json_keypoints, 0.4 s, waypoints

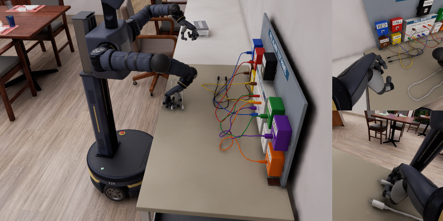R 413 -172 -1, 9 -49 -87, -98 -18 0, 1, tips 18 34 106, 19 56 108, 7 44 72, -10 40 63, -21 39 57. L 437 251 225, 4 -50 -87, -100 -7 0, 13, tips 17 -27 107, 17 -67 107, 6 -43 74, -10 -40 66, -21 -39 59. Base. Camera 732 -1504 941, -21 79 -57, 97 23 -4
{"right": {"points": [402.3, -113.3, 103.0, 423.5, -169.7, -1.3, 403.0, -173.6, -1.3], "thumb": [17.6, 34.1, 105.9], "index": [18.5, 56.3, 107.9], "middle": [6.6, 43.6, 71.6], "ring": [-9.6, 39.9, 63.5], "little": [-21.3, 39.1, 56.9]}, "left": {"points": [432.4, 310.7, 328.5, 420.2, 249.7, 224.5, 453.4, 252.2, 224.5], "thumb": [17.0, -26.8, 106.6], "index": [17.4, -67.2, 107.4], "middle": [5.7, -43.0, 73.7], "ring": [-9.6, -39.9, 65.6], "little": [-20.9, -38.8, 59.4]}, "base": [0.0, 0.0, 0.000]}

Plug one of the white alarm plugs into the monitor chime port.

{"right": {"points": [402.1, -113.5, 115.5, 422.8, -170.1, 11.2, 403.1, -173.8, 11.2], "thumb": [17.6, 39.3, 103.8], "index": [19.5, 50.3, 104.9], "middle": [6.7, 43.6, 66.8], "ring": [-9.6, 40.0, 58.9], "little": [-20.7, 39.4, 53.9]}, "left": {"points": [432.2, 310.6, 328.6, 420.1, 249.6, 224.7, 453.2, 252.0, 224.7], "thumb": [16.8, -26.7, 106.6], "index": [17.4, -67.3, 107.5], "middle": [5.7, -43.1, 73.8], "little": [-21.3, -38.1, 58.7]}}
